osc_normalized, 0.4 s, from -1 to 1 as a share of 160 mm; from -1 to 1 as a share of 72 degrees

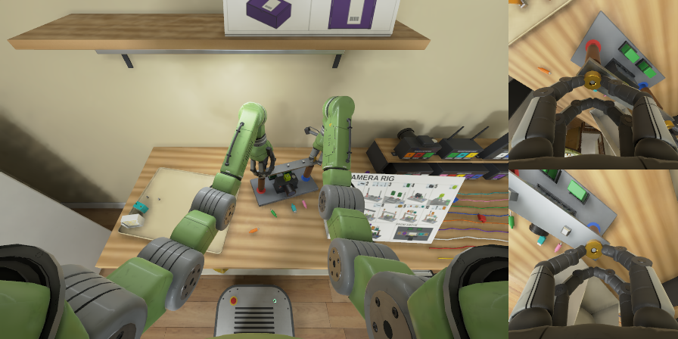R 624 -277 1021, 0 -1 -100, 81 -59 1, 19, tips 18 -16 146, 18 19 147, -18 5 143, -18 -4 143. L 557 -47 1023, -15 -20 -97, 80 -60 0, 19, tips 18 16 145, 18 -19 145, -18 -5 141, -18 4 141. Base. Head 0 52. Camera 110 -1 1612, 61 0 -79, 0 -100 0

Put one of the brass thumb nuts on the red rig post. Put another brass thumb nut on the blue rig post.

[-0.026, 0.037, -0.004, 0.000, -0.001, -0.298, 0.93, 0.000, 0.000, 0.000, 0.000, 0.000, 0.000, 0.000, 0.000, 0.000, 0.000, 0.000, 0.000, -0.046, 0.047, -0.025, 0.105, -0.158, -0.506, 0.93, 0.000, 0.000, 0.000, 0.000, 0.006, 0.000, 0.000, 0.000, 0.000, 0.000, 0.000, 0.000, 0.000, 0.000, 0.000, 0.000, 0.000]
